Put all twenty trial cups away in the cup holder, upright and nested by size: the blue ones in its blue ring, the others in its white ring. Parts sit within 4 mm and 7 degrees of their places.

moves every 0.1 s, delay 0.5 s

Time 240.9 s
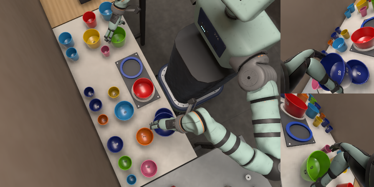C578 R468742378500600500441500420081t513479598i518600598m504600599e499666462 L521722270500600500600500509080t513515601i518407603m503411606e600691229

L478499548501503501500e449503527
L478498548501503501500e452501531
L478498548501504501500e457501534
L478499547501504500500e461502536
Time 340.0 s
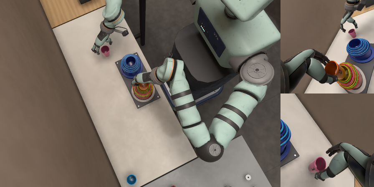C578 R454745359500600500422500438064t512501604i518578605m503577605e482670441 L502720309499600500600501506042t513491605i518436606m504436605e558686243

R501512500t500505500i500495500m500495500 L498504499503500502500t500501500i500499500m500499500
R501512500t500505500i500495500m500495500 L499516499t500501500i500499500e505523499
R501507500t500505500i500495500m500495500 L501527500i500499500m500499500
R502503500t500505500i500495500m500495500 L502528500
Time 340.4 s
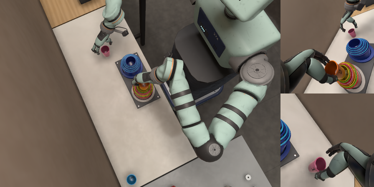C578 R454745359500600500422500438064t512501604i518578605m503577605e483670441 L502720309500600500600500506042t513491605i518436606m504436605e557685243

Rt500504500i500495500m500495500 L502522500
Rt500504500i500495500m500495500 L501514500
Rt500504500i500495500m500495500 L501508500
Rt500504500i500495500m500495500 L501503500
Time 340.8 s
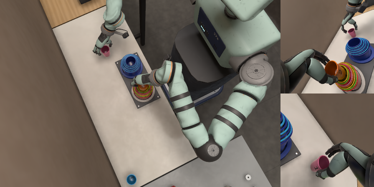C578 R454750359500600500422500438051t513507604i518571605m503570605e482673440 L501727309498600502600501506045t513493604i518434606m504435605e559693243

Rt500504500i500495500m500495500
Rt500501500i500499500m501500500
Rt500505500i500498500m500500499
R501496500t501510499i500496499m500499499 Lt501502500i500497500m500497500
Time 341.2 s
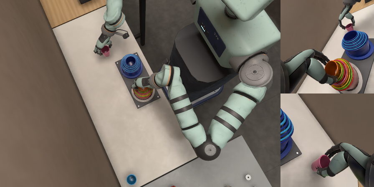C578 R454750359500600500422500438041t513511604i518565605m503565605e481673440 L501734309498600502600502506046t513493604i518434606m504435605e560699243

R502486499t501512498i500494498m500497499 L501496500t500509500i500489500m500489500
R506475495 L502492500t500513500i500486500m500486500
R515466487500497500500t500511498i499492498m500495499 L502483500t500508500
R523461478500495500500i499492499 L501474497500499500500t500502500
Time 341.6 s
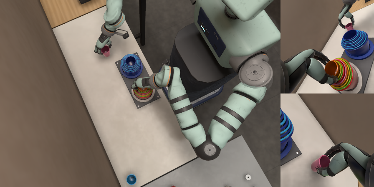C578 R454750359500600500422500438038t513512605i518563606m504563605e481673440 L501735309498600502600502506046t513493604i518434606m504435605e560700243

R526460473500494500500 L499471484500495500500t500498500m500498500
R528461472501494500500 L498473469500490500500
R529461471501494499500 L497482457500488500500
R530464470500493499500e499479475 L495491450500488500500
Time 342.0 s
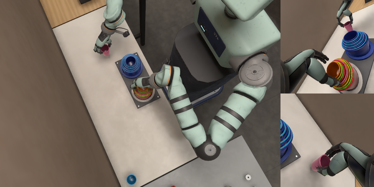C578 R455743357500600500422500437036t513515604i518563605m504563605e482670441 L501733309498600502600501506067t513502605i518422606m504424605e560698243

R533475466500493500500 L495498448499488499500
R537487463500494500500 L495503447499488499500
R538495462499494500500 L495506448499488500500
R538498462499493500500 L495508449499488500500
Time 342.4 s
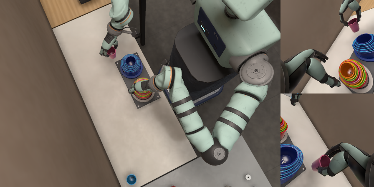C578 R468724344500600500429500430036t512514604i518562605m503563605e482660433 L500721297498600502598501519069t513502605i518419606m503420605e566688238

R539500462500493500500 L495509449499488500500
R537502464500494500500 L496509449499488500500
R531502469499494500500 L495509449499488500500
R524502477499494499500 L495509450499488500500
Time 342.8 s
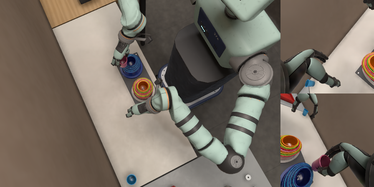C578 R481718330500600501435500424036t512514604i518562605m503563605e481655421 L497722276499600502594500534069t513502605i518419606m503420605e574687234

R513501489499496499500 L495510450499488501500
L494509450499488501500
L494509451499488500500
R500498502 L494510451499487500500
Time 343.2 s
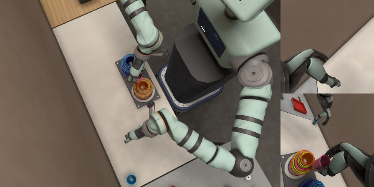C578 R499719312500600501444500417036t512514604i518562605m503563605e481654396 L495727250500600502585500552069t513502605i518419606m503420605e583689231

L495515453499488500500
L496520458499488500500
L496523470498488500500
L497522482498489500500
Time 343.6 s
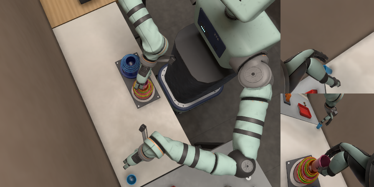C578 R502719309500600500447500415036t512514604i518562605m503563605e481654393 L492732230499600502576499565069t513502605i518419606m503420605e585691231

L499513493498493500500
L500503500
hold
L500498503500500501500
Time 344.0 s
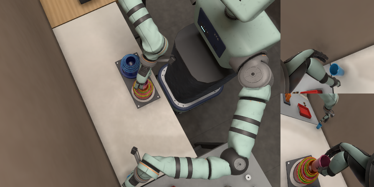C578 R502719309500600500447500415036t512514604i518562605m503563605e481654393 L490740209500600502562499578069t513502605i518419606m503420605e581695232

L500498502
hold
hold
hold
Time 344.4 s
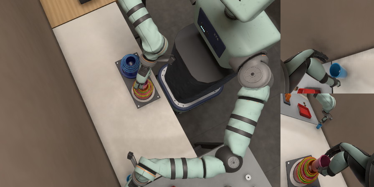C578 R502719309500600500447500415036t512514604i518562605m503563605e481654393 L490745206500600500555500583069t513502605i518419606m503420605e578698234

R500499502 L500498503
R500499503 L499497503
R500499503
L501498502
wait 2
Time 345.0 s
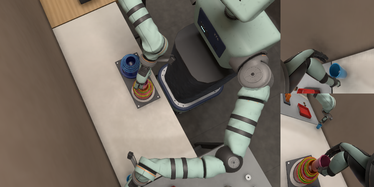C578 R502719309500600500447500415036t512514604i518562605m503563605e481654393 L489745206500600500555500583069t513502605i518419606m503420605e578698234

R501504500t501506500i500496500m500498500 L500506502t500496500i500503500m500505500
R501511499t500501500i500499500m500499500 L500513503
R501517499t500499500i500501500m500501500 L500512502t500496500i500503500m500505500
R501521500 L501507501t500496500i500503500m500505500
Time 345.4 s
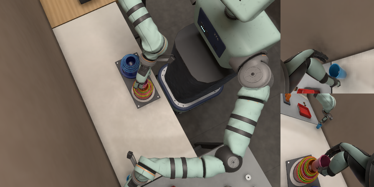C578 R502719309500600500447500415036t512514604i518562605m503563605e481655393 L489745206500600500555500583069t513502605i518419606m503420605e577698234

R501522501 Lt500496500m500505500
R501519502 L501499502i500503500m500505500
R501513502 Lt500496500i500503500m500505500
R500507501 Lm500505500
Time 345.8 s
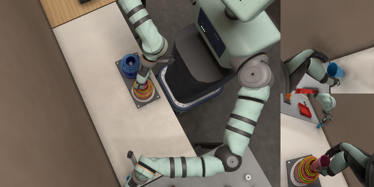C578 R502723309500600500447500415037t512513605i518563605m503563605e480657392 L489749207500600500555500583062t513498605i518422606m504424605e577700234

R500503501t500502500 Lt500496500i500503500m500505500
Ri500499500 Lt500496500i500503500m500505500
Li500503500m500505500
Lt500496500i500503500m500505500
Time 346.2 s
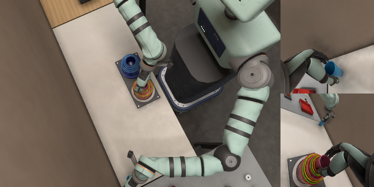C578 R502732308501600500447500415039t512512604i518564605m503564605e479662390 L489751207500600500555500583055t513495605i518425606m504429605e577700234

Lt500496500i500503500m500505500
Rt500502499 Lt499501500i500504500m500501500
Ri500498499 Li500504500
Li500505500
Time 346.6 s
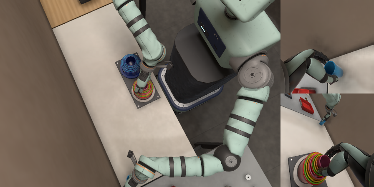C578 R502734308500600500447500415039t512512605i518564605m503564605e479664389 L489751207500600500555500583046t513491605i518428606m504435605e577701235

Rm500499500 Li500506500
Li500506500
Rt500499500i499502500m500502500 Li500507500
R501496502t500493501i499509501m500510500 Li500507500
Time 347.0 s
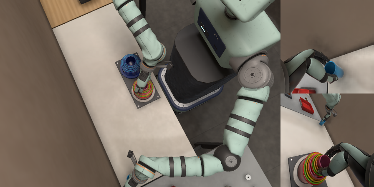C578 R502734308500600500447500415038t512513604i518563605m503564605e479664389 L489751207500600500555500583041t513490605i518433606m504439606e577701235

R500493502t501487501i499516500m500515500 L501496502t501495499i500503499m500502499
R497487506t501489500i500513500m500511500 L501488504t501489499i500504498m500504499
R494482512t500494500i501506500 L500478509t501486499i500505498
R486485526500502500500 L500476525500505499500t501489499
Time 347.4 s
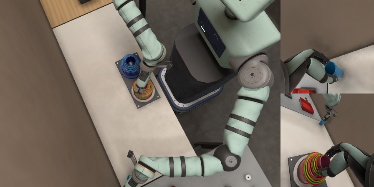C578 R502734308500600500447500415038t512513604i518563605m503564605e479664389 L489751207500600500555500583039t512491605i518439606m504439606e577701235

R478492540500506500500 L500480542500510499500t501489499i499508499m500504499
R473497546500508500500 L499482551500512500500t501488499m500505499
R472498547500508500500 L499484553500512500500i499509498
R473498547501507500500 L499485553500512500500m500504499
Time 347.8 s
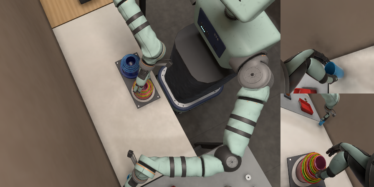C578 R501730310500600500447500415063t513501605i517578605m503577605e479662391 L489748208500600500555500583036t513489604i518440605m504440605e577700234

R473499547501507500500 L500486552501513500500
R472499547501508500500 L500486552501513499500
R473498546501508500500 L499486553501512499500
R473498546501508500500 L499485553501512500500
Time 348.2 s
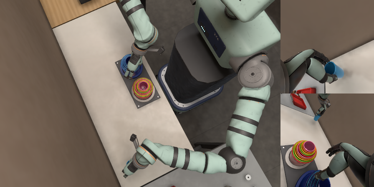C578 R491727326500600499440499420065t512500605i518578605m503578605e478659408 L489739225500600499567501575035t513489605i518441606m503441605e579697233

R473498545501508500500 L500485553500513500500
R478498538500508501500 L500485552500513499500
R484498529500507501500 L499486551501512499500
R491498516501505500500 L500486551501512500500
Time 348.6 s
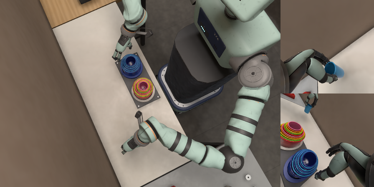C578 R477727349500600499430500429065t512500605i518578605m503578605e483659437 L488733251500600500580500559035t513489605i517441605m503441605e576695234

R497499505 L500485551501512500500
L500486551501512500500
L500486551500512500500
L500486551500513500500
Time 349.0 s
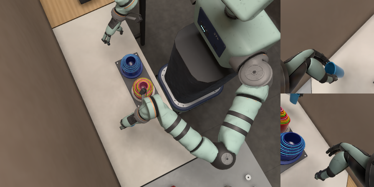C578 R468727365500600499423499436065t512500605i518578605m503578605e490660450 L488728271500600499589500545035t513489605i517441605m503441605e570694236

L500488551501513500500
L501491552501512500500
L501494552500512500500t500488498
L500498552500512500500
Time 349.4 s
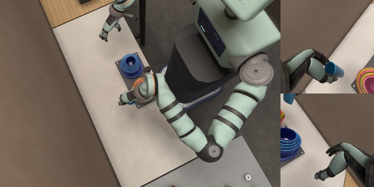C578 R466727367500600500421500439065t512500605i518578605m503578605e493660453 L487722293500600500596500528035t513489605i517441605m503441605e559691242

L500500551501512500500
L501501542501512500500
L501502532501512500500
L501500518501508501500e495511511
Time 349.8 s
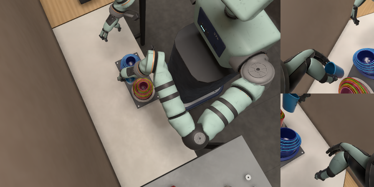C578 R466727367500600500421500439065t512500605i518578605m503578605e492660453 L487718319500600499600500507035t513489605i517441605m503441605e544687256

hold
hold
hold
hold
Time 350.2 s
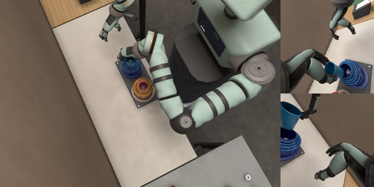C578 R466727368500600500421500439065t512500605i518578605m503578605e492660453 L487719339501600499599499489035t512489604i517441605m503441605e536688267

L501499500
R502498499
R502498498
hold
